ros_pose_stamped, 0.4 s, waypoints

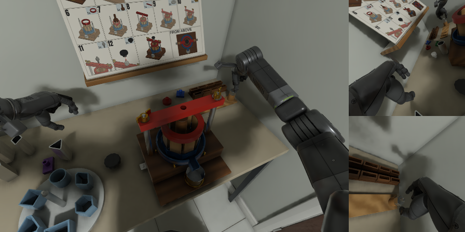R 668 -446 91, -6 -16 -99, 94 -35 0, 26, tips 15 19 125, 15 75 126, 7 43 74, -10 40 66, -21 39 59. L 520 231 181, 21 -15 -97, -80 55 -26, 44, tips 15 -17 125, 23 -77 126, 6 -76 125, -10 -41 66, -21 -39 60. Base. Head -13 43. Camera 112 -18 578, 65 -16 -74, -22 -98 2
right_pose: {position: {x: 0.6676, y: -0.4464, z: 0.0914}, orientation: {x: 0.818, y: 0.568, z: -0.070, w: 0.048}}
right_gripper: {position: 0.0256}
right_thumb: {thumb_x: 0.0145, thumb_y: 0.0187, thumb_z: 0.1245}
right_index: {index_x: 0.0149, index_y: 0.0752, index_z: 0.1255}
right_middle: {middle_x: 0.0065, middle_y: 0.0433, middle_z: 0.0745}
right_ring: {ring_x: -0.0096, ring_y: 0.0401, ring_z: 0.0659}
right_little: {little_x: -0.0211, little_y: 0.0391, little_z: 0.0593}
left_pose: {position: {x: 0.5199, y: 0.2309, z: 0.1810}, orientation: {x: -0.461, y: 0.878, z: -0.115, w: 0.059}}
left_gripper: {position: 0.0444}
left_thumb: {thumb_x: 0.0148, thumb_y: -0.0170, thumb_z: 0.1246}
left_index: {index_x: 0.0234, index_y: -0.0766, index_z: 0.1257}
left_middle: {middle_x: 0.0059, middle_y: -0.0761, middle_z: 0.1252}
left_ring: {ring_x: -0.0099, ring_y: -0.0406, ring_z: 0.0660}
left_little: {little_x: -0.0211, little_y: -0.0388, little_z: 0.0600}
base: {forward: 0.0000, left: 0.0000, turn_left: 0.000}
head: {pan: -0.220, tilt: 0.758}

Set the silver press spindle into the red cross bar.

right_pose: {position: {x: 0.6676, y: -0.4464, z: 0.0634}, orientation: {x: 0.815, y: 0.572, z: -0.073, w: 0.051}}
right_gripper: {position: 0.0255}
right_thumb: {thumb_x: 0.0148, thumb_y: 0.0185, thumb_z: 0.1236}
right_index: {index_x: 0.0148, index_y: 0.0754, index_z: 0.1255}
right_middle: {middle_x: 0.0065, middle_y: 0.0432, middle_z: 0.0743}
right_ring: {ring_x: -0.0097, ring_y: 0.0403, ring_z: 0.0661}
right_little: {little_x: -0.0214, little_y: 0.0386, little_z: 0.0597}
left_pose: {position: {x: 0.5201, y: 0.2315, z: 0.1814}, orientation: {x: -0.460, y: 0.878, z: -0.116, w: 0.059}}
left_gripper: {position: 0.0450}
left_thumb: {thumb_x: 0.0147, thumb_y: -0.0171, thumb_z: 0.1246}
left_index: {index_x: 0.0234, index_y: -0.0767, index_z: 0.1257}
left_middle: {middle_x: 0.0059, middle_y: -0.0760, middle_z: 0.1252}
left_ring: {ring_x: -0.0099, ring_y: -0.0407, ring_z: 0.0660}
left_little: {little_x: -0.0208, little_y: -0.0387, little_z: 0.0600}
base: {forward: -0.0003, left: -0.0003, turn_left: -0.002}
head: {pan: -0.204, tilt: 0.758}
